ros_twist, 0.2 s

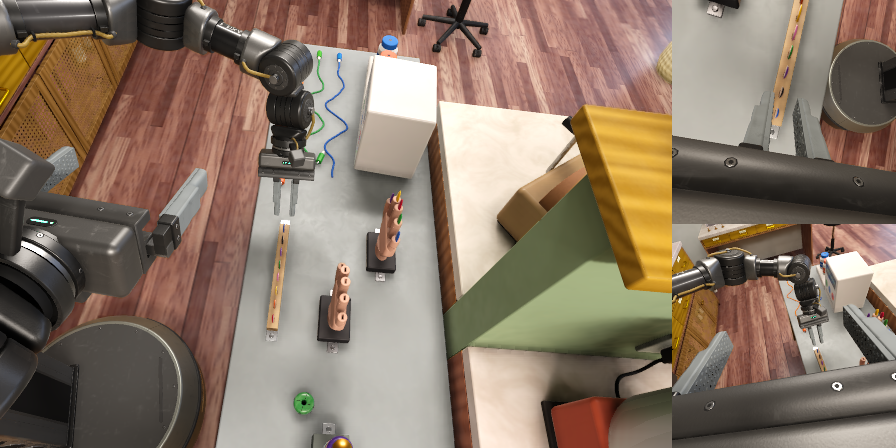R 397 -40 545, 35 86 -37, 93 -36 4, 110. L 573 178 108, -13 -58 -81, -97 22 0, 21. Camera 493 -297 863, 20 48 -85, 97 -21 11

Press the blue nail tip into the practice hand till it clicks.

right_twist: {linear: {x: 0.000, y: 0.000, z: 0.000}, angular: {x: 0.00, y: 0.00, z: 0.00}}
right_gripper: {position: 0.110}
left_twist: {linear: {x: 0.003, y: -0.006, z: -0.148}, angular: {x: 0.09, y: -0.01, z: -0.10}}
left_gripper: {position: 0.021}
